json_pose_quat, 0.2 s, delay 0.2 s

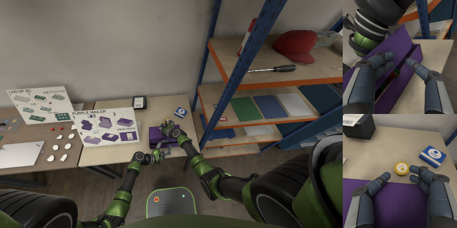R 623 -20 86, 81 2 -58, 12 -98 13, 40, tips 0 -29 145, 12 28 146, -12 28 146. L 445 -20 107, 71 -65 -25, -68 -55 -49, 23, tips 0 21 145, 12 -20 146, -12 -18 146. Base. Head -6 56. Camera 103 -7 991, 56 -6 -83, -10 -99 0
{"right": {"position": [0.623, -0.020, 0.086], "rotation": [0.031, 0.886, 0.085, 0.455], "gripper": 0.040, "thumb": [0.000, -0.029, 0.145], "index": [0.012, 0.028, 0.146], "middle": [-0.012, 0.028, 0.146]}, "left": {"position": [0.445, -0.020, 0.107], "rotation": [0.066, 0.637, -0.468, 0.609], "gripper": 0.023, "thumb": [0.000, 0.021, 0.145], "index": [0.012, -0.020, 0.146], "middle": [-0.012, -0.018, 0.146]}, "base": [0.000, 0.000, 0.000], "head": [-0.104, 0.976]}

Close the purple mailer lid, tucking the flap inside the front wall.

{"right": {"position": [0.617, -0.022, 0.086], "rotation": [0.032, 0.841, 0.085, 0.533]}, "left": {"position": [0.434, -0.021, 0.093], "rotation": [0.068, 0.636, -0.466, 0.611], "gripper": 0.026, "thumb": [0.000, 0.020, 0.145], "index": [0.012, -0.019, 0.146], "middle": [-0.012, -0.024, 0.148]}}
